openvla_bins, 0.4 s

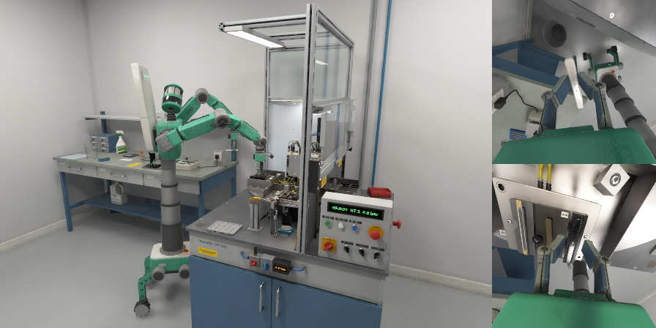R 97 57 2175, 0 97 23, -43 21 -88, 30. L -101 -122 2594, 0 97 23, 15 23 -96, 14. Base. Camera 781, 0 -97 -23

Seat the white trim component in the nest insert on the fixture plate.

128 135 130 128 128 128 67 128 128 128 128 128 128 20 128 128 128
